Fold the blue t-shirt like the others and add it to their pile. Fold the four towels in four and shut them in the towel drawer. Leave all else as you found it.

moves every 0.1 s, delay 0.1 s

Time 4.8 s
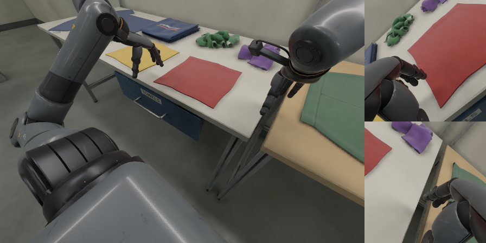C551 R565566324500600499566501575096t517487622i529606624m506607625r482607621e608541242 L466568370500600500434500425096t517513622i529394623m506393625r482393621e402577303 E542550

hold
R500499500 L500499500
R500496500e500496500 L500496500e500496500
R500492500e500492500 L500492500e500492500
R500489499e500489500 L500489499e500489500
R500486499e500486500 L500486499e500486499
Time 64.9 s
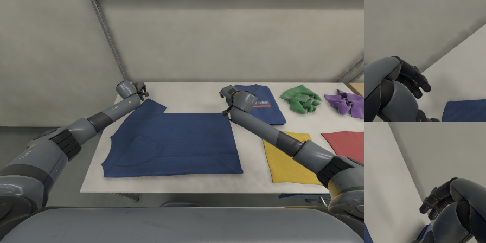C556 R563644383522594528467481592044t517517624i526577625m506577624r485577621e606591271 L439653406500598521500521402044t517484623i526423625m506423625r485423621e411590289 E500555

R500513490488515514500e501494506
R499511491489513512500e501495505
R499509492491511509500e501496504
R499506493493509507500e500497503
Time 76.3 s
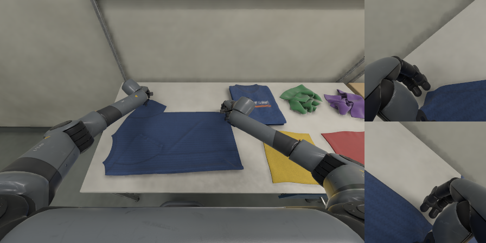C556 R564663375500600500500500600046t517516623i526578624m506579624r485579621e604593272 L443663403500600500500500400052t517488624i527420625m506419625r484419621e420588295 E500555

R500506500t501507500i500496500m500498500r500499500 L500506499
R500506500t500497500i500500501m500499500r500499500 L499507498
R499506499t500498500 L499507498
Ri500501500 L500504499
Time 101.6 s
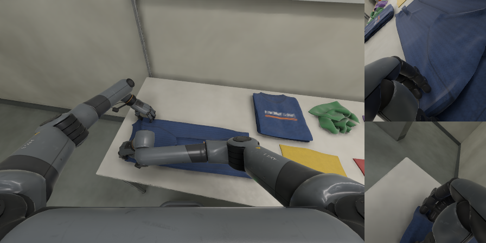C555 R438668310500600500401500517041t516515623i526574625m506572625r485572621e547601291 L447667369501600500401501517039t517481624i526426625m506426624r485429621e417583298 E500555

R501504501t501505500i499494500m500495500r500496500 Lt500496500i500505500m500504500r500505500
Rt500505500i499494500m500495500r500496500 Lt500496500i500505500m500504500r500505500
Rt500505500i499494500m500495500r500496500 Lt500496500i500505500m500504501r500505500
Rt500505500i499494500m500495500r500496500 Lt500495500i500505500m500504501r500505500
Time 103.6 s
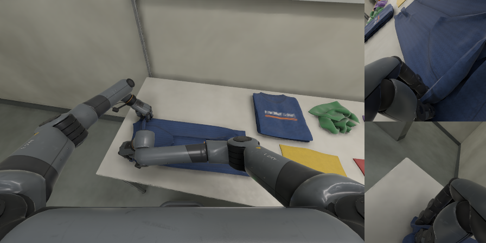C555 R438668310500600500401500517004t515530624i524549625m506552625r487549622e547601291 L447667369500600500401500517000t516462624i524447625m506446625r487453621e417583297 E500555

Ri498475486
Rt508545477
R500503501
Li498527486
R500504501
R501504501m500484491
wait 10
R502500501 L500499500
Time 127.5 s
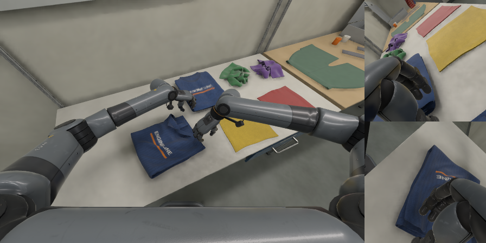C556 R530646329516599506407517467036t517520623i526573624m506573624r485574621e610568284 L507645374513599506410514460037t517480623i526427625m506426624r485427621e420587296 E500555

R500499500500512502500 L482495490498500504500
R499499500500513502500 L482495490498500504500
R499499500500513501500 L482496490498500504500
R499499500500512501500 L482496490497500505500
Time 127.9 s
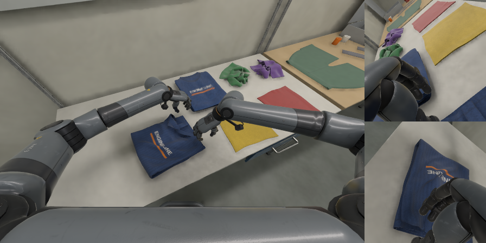C556 R530646329515599503402515485036t517520623i526573624m506573624r485574621e612568282 L499643369507600503409508459037t517480623i526427625m506426624r485427621e413586293 E500555

R499499499500512502500 L482497490497500505500
R500499500500513502500 L483498490498500504500
R500499500500513502500 L482499490498500504500
R500500500500512502500 L482498490498500504500
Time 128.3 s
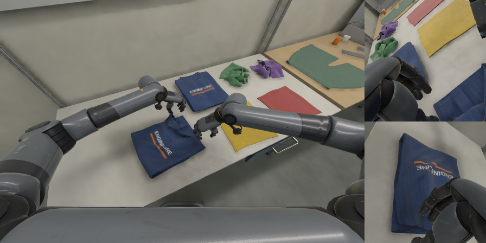C556 R529645329513599500401513505036t517520623i526573624m506573624r485574621e614568278 L491642365500600500409500459037t517480623i526427625m506426624r485427621e407584291 E500555

R499499500500512501500 L482498490498500505500
R499499500500512501500 L483499490498500505500
R500500500500513502500 L482500490497500504500
R500500499500513502500 L481501490497500504500
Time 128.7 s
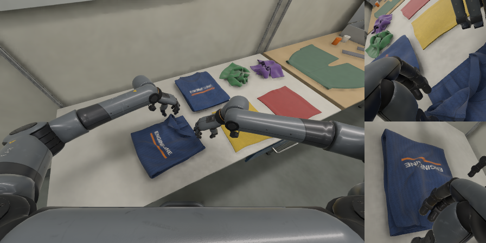C556 R529645329511599498403511523036t517520623i526573624m506573624r485574621e616569275 L483641360494600497409493459037t517480623i526427625m506426624r485427621e402581288 E500555

R499500499501514501500 L480501489498500505500
R499500500501515501500 L479502488498500505500
R499500500501515502500 L478503488498500504500
R499500500501514502500e502506491 L479504488498500504500
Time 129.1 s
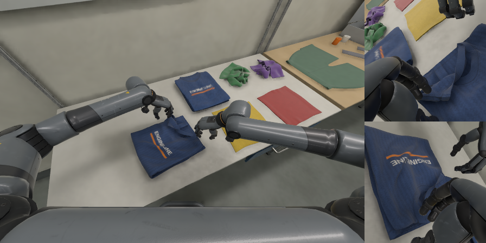C556 R529645329508600496411509544036t517520623i526573624m506573624r485574621e617572271 L474642355487599494410486460037t517480623i526427625m506426624r485427621e397579284 E500555

R499500500501514501500 L480505489498500505500
R499500500501515501500 L482507490497500505500
R499500499501515502500 L485508492497500505500
R499500500501515502500 L490508494498500504500
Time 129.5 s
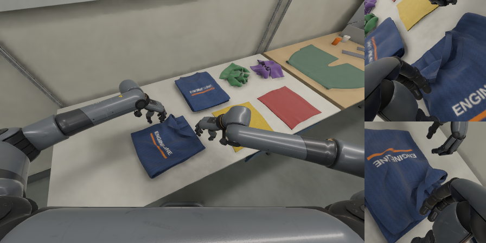C556 R528645329505600496423506563036t517520623i526573624m506573624r485574621e617576267 L465645351480598491411478460037t517480623i526427625m506426624r485427621e393578281 E500555

R499500500501515501500 L493509496498500504500
R499500499502515501500 L495514497498500504500
R499500498502516501500 L497519499499500504500
R499500499502516501500 L498522499499500504500
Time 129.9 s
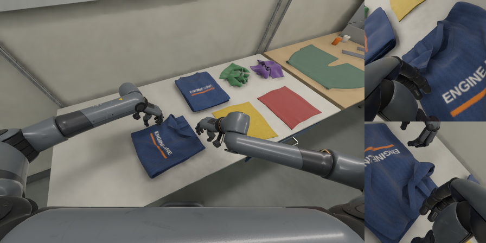C556 R527645328502600497439503579036t517520623i526573624m506573624r485574621e616583262 L462650349474596488413472461037t517480623i526427625m506426624r485427621e395579282 E500555

R499501499502516501500 L498520499498500504500
R499501499502515501500 L500513500
R498500499501514501500e493514495 L502507502500500502500
R498500499501512501500 L508503504
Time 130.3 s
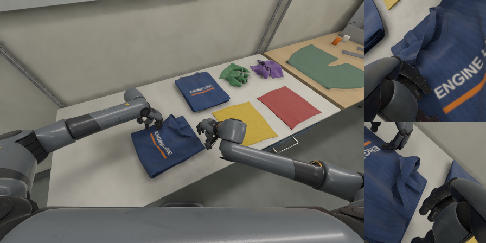C556 R527645328500600500460500592036t517520623i526573624m506573624r485574621e613590258 L461658349470594486414467461037t517480623i526427625m506426624r485427621e397582283 E500555

R499501499500511500500 L513501506
R499500499500512500500 L518501508e514501513
R499500500500512500500 L522501510
R499500500500511500500 L525500512
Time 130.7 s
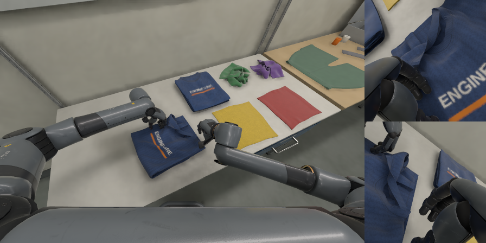C556 R526645328499600500477500597036t517520623i526573624m506573624r485574621e609596257 L468658352469594486414466461037t517480623i526427625m506426624r485427621e403583288 E500555

R499500499500511500500 L525500512
R499500499500512500500 L524500511
R498500499500512500500 L523500511
R498500499500511500500e490509504 L522501511
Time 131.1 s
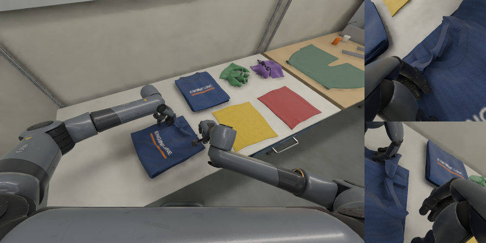C556 R525645328499600500495500600036t517520623i526573624m506573624r485574621e605601257 L478659357469594486414466462037t517480623i526427625m506426624r485427621e413585294 E500555

R498501499500512499500 L523501511
R498501499500512499500 L523501511
R497501499500512500500 L523500511
R497502498499512500500 L522501510
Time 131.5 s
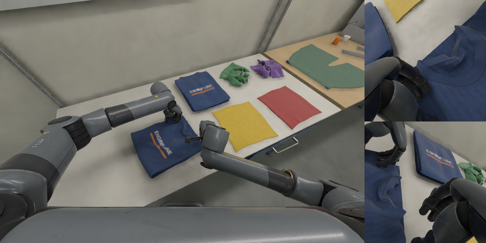C556 R525645327500600501513499599036t517520623i526573624m506573624r485574621e599605257 L488659362469594486414466462037t517480623i526427625m506426624r485427621e423585298 E500555

R498502498499512500500 L520501509
R497502498500512500500 L515500508
R496502499500512500500 L511499506501500498500
R496503499500513500500 L506494504503500493500
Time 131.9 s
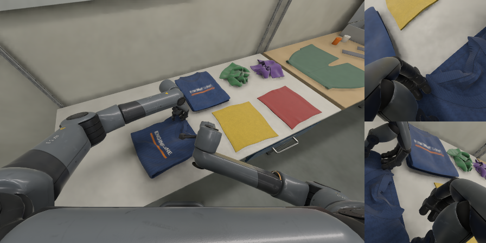C556 R523646326500600500531500595036t517520623i526573624m506573624r485574621e592610258 L496659365469594486414466462037t517480623i526427625m506426624r485427621e431585301 E500555

R495503499500514500500 L503488503505500489500
R495504498500512500500e484506503 L500482502506500488500
R495504498500511500500 L499480501506500489500
R497504499500509500500 L499483501504500491500
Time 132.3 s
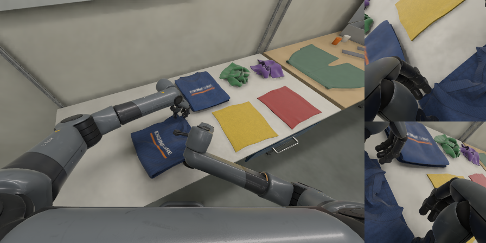C556 R522648326500600500549500587036t517520623i526573624m506573624r485574621e586613258 L498653367484599493410483459037t517480623i526427625m506426624r485427621e422586297 E500555

R498503500500506500500 L500487501502500493500
R499501500500503500500 L500493501
R500500500
hold
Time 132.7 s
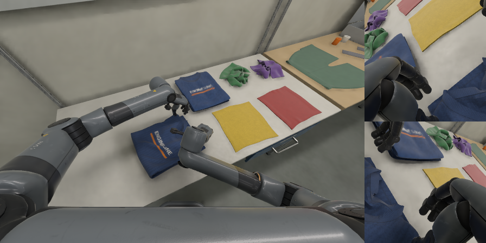C556 R521649326500600500556500583036t517520623i526573624m506573624r485574621e583615258 L498649368492600496409491459037t517480623i526427625m506426624r485427621e419586296 E500555

hold
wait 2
R498500499500501500500t500494500i501506500m500507500r499506500 L498500499t500506500i501494500m500494500r499494500
R496500498500502500500t500488500i501512500m500512500r499512500 L496501498501500499500t500512500i501489500m500489500r499488500
R493501497500503500500t500483500i502516501m500516500r499516500 L493501497t500516500i502484500m500484500r499485500
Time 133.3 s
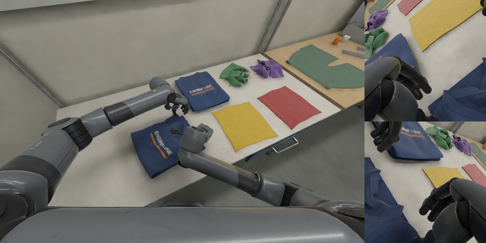C556 R520649326500600500557500582042t517518623i526576624m506577624r485577621e582615258 L498649367492600496409491459043t517483623i526424625m506423624r485423621e418586296 E500555

R491501496500504500500t500482500i502517501m500517500r499517500 L491501497501501499500t500518500i502483500m500483500r498483500
R490502495500505500500t500487500i501512500 L490502497501501498500i501488500r499488500
R490502495500505500500m500507500 L490503497m500493500
R491503495500505499500 L490503497500500498500i500498500e490499495
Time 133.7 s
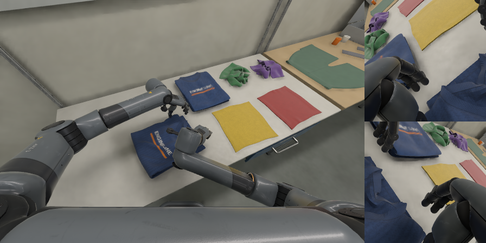C556 R516650324500600500562500579081t517498624i528595625m506595624r483595621e577617258 L494650366495600498409494460080t516502623i528405625m506405625r483405621e414587293 E500555

R491504496500506500500r500501500 L491504497e491499495
R492505496500506500500 L492505497501500498500e493501495
R493506497499505500500 L494506497
R495506497499505500500 L495506498501500498500
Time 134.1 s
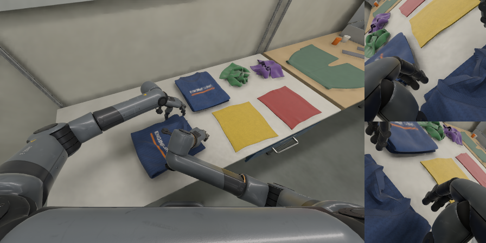C556 R513652322500600500568500573083t517497624i528596625m506597624r483597621e571618258 L490652365497600499409497460083t516503623i528404625m506403625r483404621e411587291 E500555

R496506498500505500500 L496507499
R497507498500505500500 L497507499501500499500
R498508499500504500500 L498508499
R498510499 L498510499500500499500
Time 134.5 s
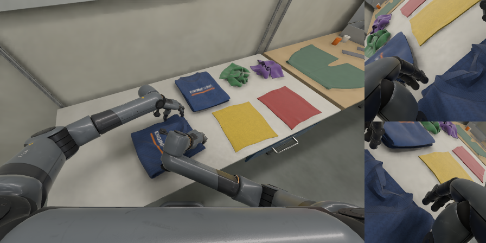C556 R511655321500600500574500568083t517497624i528596625m506597624r483597621e568619257 L489655365499600500409499460083t516503623i528404625m506403625r483404621e410589289 E500555

R499513499500501500500 L499513500
R500514500e502500500 L500514500
R499514500 L500513500
R500512500 L500512500
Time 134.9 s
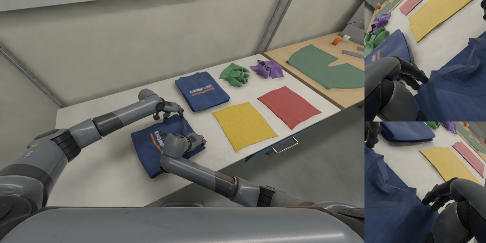C556 R511660321501600500575500566083t517497624i528596625m506597624r483597621e568619257 L488660365500600500409500460083t516503623i528404625m506403625r483404621e412591289 E500555

R500508500 L500509500
R500504500
L500501499
hold
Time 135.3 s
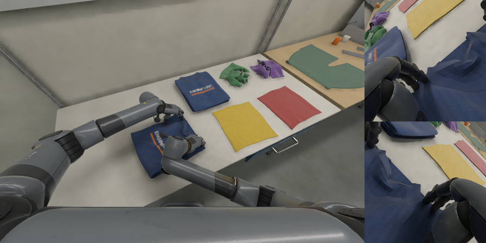C556 R510663321500600500575500566083t517497624i528596625m506597624r483597621e568619257 L488663365500600500409500460083t516503623i528404625m506403625r483404621e413591289 E500555

hold
R499502499 L499502499
R497503498 L497504499
R496504497 L496504499
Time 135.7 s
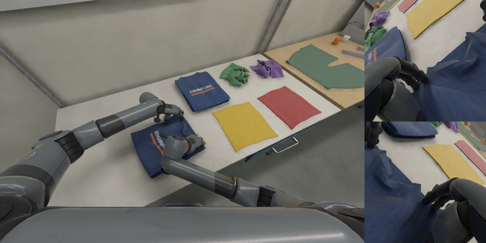C556 R510664321500600500575500566083t517497624i528596625m506597624r483597621e567619257 L488664364500600500409500460083t516503623i528404625m506403625r483404621e413592288 E500555

R496504498500499501500 L496504499
hold
hold
Lt501501500
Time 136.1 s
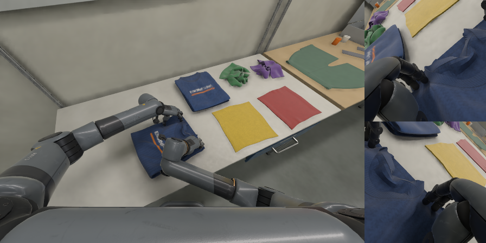C556 R509665320499600500574501567083t517497624i528596625m506597624r483597621e567620256 L487665364500600500409500459083t517503623i528404625m506403625r483404621e412592288 E500555

hold
R499501500
R499502500 L499502499
R500503500 L500503499t500501500
R500504500 L500503500
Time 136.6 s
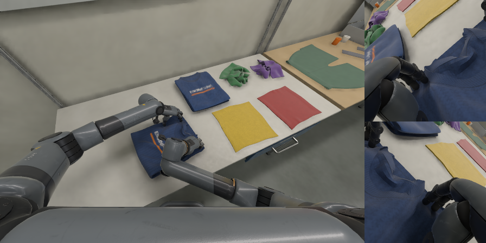C556 R509666320499600500574501567083t517497624i528596625m506597624r483597621e567620256 L487666364500600500409500459083t517503624i528404625m506403625r483404621e412592288 E500555

R500504500 L500503500
R500503500
R500503500 L499504500
R500503500
R500503500 L500504500
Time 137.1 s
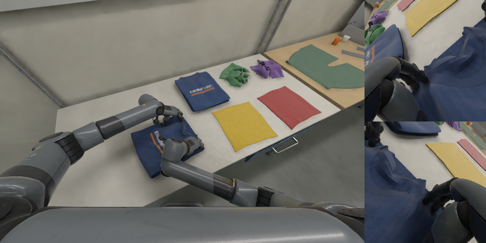C555 R509667321500600500574500567083t517497624i528596624m506597624r483597621e567620256 L487666364500600500409500460084t517503624i528404625m506403624r483404621e413592288 E500555

R500504500 Lt499501500
Rt501500500 L499505500
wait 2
Rt500502500i500497501m500497501r500497500 Lt500498500i500502499m500503500r500502500
Rt500505500i499494500m500494500r500495500 Lt500495500i500504500m500505500r500504500
Rr501494500 Li500505500m500505500r500504500
Rt500506500m500495500r501494500 Lt500494500i499507500m500505500r500504500
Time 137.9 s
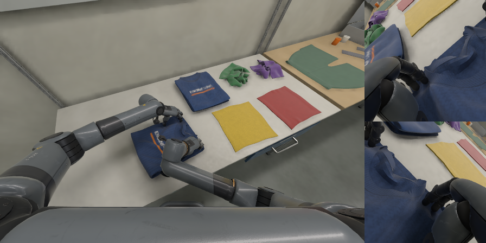C555 R509667321500600500574500567077t517499623i528592625m506593624r483592621e567620257 L487666364500600500409500459079t517502623i528406625m506407624r483407621e413592288 E500555

Rt500506500i499494500m500494500r501494500 Lt500494500m500505500r500504500
R500504501t500506500i499494500r500495500 Lt500493500i499506500m500505500r500504500
Rt500507500i499494500m500495500r500495500 Lt500493500i499507500m500505500r500505500
R501504500t500507500i499494500m500495501r500495500 L500505500t500492501m500505501r500505500
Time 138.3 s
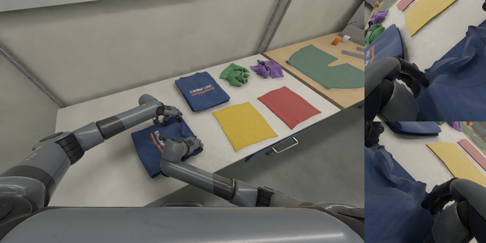C555 R509667321499600500574500567069t516503623i527587624m506588624r484586621e566620257 L487666364500600500409500460071t516499623i527413624m506412624r484412621e413592288 E500555

Rt500507500i499494500m500495501r500495500 Lt500492501i499506501m500505501r500505500
Rt500507501i499494501m500495501r500495500 Li499506500m500505500r500505500
Rt500507500i499494500m500495500r500495500 Lm500505500r500505500
Rm500495500r500495500 Li500505500m500505500r500505500
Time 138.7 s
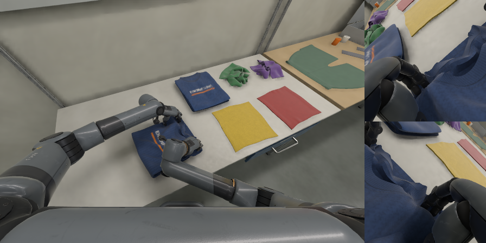C555 R509667321499600500574500567059t516507623i527582625m506583624r484581621e567620257 L487666364500600500409500460063t516497623i527418624m506417624r484418621e413592289 E500555

Ri500495500m500495500r500495500 L500505501i500505500m500505500r500505500
Rt501506500i500495500m500496500r500495500 Li500505500m500505500r500505500
Rt501506500i500495500m500495500r500495500 Li500505500m500505500r500505500
Ri500495500r500495500 Lt501499500i500505500m500505500r500505500
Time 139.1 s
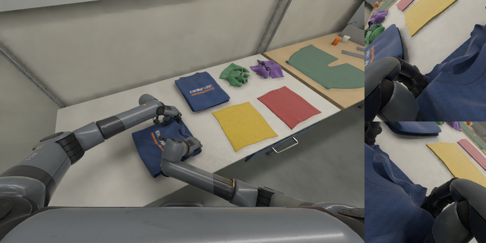C555 R509667321499600500574500567051t517511623i526578625m506579624r485575621e567620257 L487666365500600500409500460058t516497624i526423625m506422625r485424621e413592289 E500555

Rt500506501i500495500m500496501r500495500 Li500505500m500505500r500505500
Rt500506501i500495500m500496501r500495500 Li500505500m500505500r500505500
Ri499494500m500496501r500495500 L499504500i500505500m500505500r500506500
Rt500506500i499494500m500495500r500495500 L499505500i500505500m500505500r501506500
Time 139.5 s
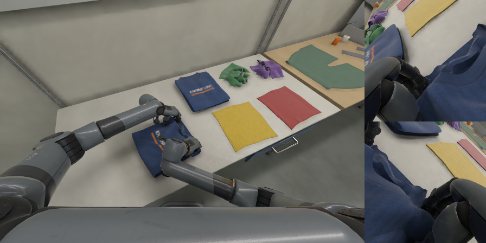C555 R508667321499600500574500567044t517513624i526573625m506574625r485569621e567620257 L487666365500600500409500460054t516498623i526427625m506428625r485430621e413592289 E500555

Rt500506500i499494500m500495500r500495500 Li500505500m500505500r501506500
Rt500507500i499493500m500495500r500495500 Li499505500m500505500r501506500
R501504500i499493499m500495500r500495500 Li499506500m500505500r501506500
Rt500508499i499493499m500495500r500495500 Li499506500m500505500r501506500
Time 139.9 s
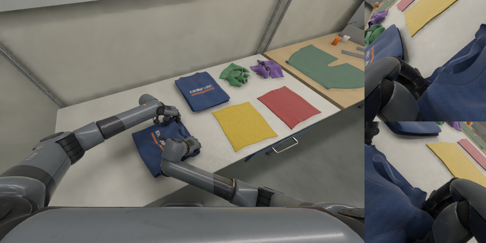C555 R508666321499600500574501567036t516515624i525567625m506569625r486564621e567620257 L487666365500600500409500460049t516498623i525432625m506434625r486438621e413592289 E500555

Rt500509499i499493499m500495500r500495500 Li499506500m500505500r501506500
Rm500495500r500495500 Li499507500m500505500r501506499
Rt501503500i499495500m500495500r500495500 Li499507500m500505500r501506499
R501505500i499495500m500495500r501494500 Li499508499m500506500r501506500
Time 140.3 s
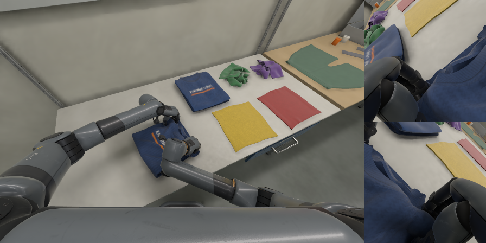C555 R509666321499600500574501567027t516519624i525562625m506564625r486558621e567620257 L487666365500600500408500460043t516498623i525438626m506439625r487445621e413592289 E500555

Ri499494500m500494500r501494500 Li499509499m500506500
Ri499493500m500494500r501494500 Li499508499m500506499r500505500
R500504500i499492499m500494499r501494499 Li499507499m500506499r500504499
Ri499491499m500493499r500495499 Li499507499m500505500
